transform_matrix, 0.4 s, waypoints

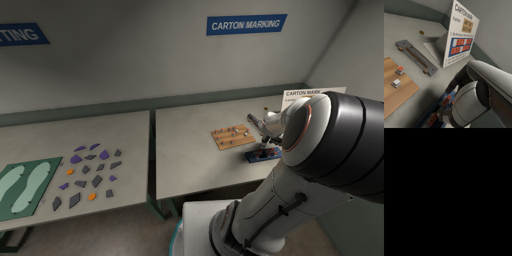R 461 -307 89, 1 -5 -100, 45 -89 5, 26, tips 21 33 177, 22 99 178, 9 62 106, -14 57 94, -30 55 85. Base. Camera 20 152 729, 67 -3 -74, -5 -100 0
matrix: 0.893 0.450 0.012 0.461 0.450 -0.892 -0.046 -0.307 -0.009 0.046 -0.999 0.089; gripper: 0.026; thumb: 0.021 0.033 0.177; index: 0.022 0.099 0.178; middle: 0.009 0.062 0.106; ring: -0.014 0.057 0.094; little: -0.030 0.055 0.085
base: 0.000 0.000 0.000

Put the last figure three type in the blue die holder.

matrix: 0.583 0.812 0.030 0.512 0.812 -0.583 -0.019 -0.279 0.002 0.036 -0.999 0.100; gripper: 0.027; index: 0.021 0.100 0.178; ring: -0.014 0.057 0.093; little: -0.030 0.055 0.084
